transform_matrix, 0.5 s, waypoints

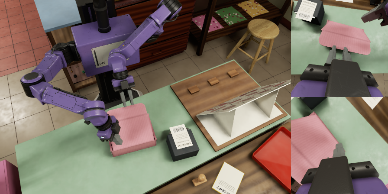R 630 -113 147, 28 26 -92, 84 -54 10, 0. L 472 -15 170, 64 -2 -77, -3 -100 0, 24. Base. Camera 1038 -138 1031, -54 20 -82, 35 93 -1
right matrix: 0.469 0.837 0.281 0.630 0.803 -0.537 0.260 -0.113 0.368 0.104 -0.924 0.147; gripper: 0.000
left matrix: 0.765 -0.033 0.643 0.472 -0.024 -0.999 -0.023 -0.015 0.644 0.002 -0.765 0.170; gripper: 0.024
base: 0.000 0.000 0.000

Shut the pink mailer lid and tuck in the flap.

right matrix: -0.029 0.977 0.211 0.658 0.952 -0.037 0.305 -0.027 0.306 0.210 -0.929 0.075
left matrix: 0.766 -0.032 0.642 0.472 -0.024 -0.999 -0.021 -0.014 0.643 0.001 -0.766 0.169
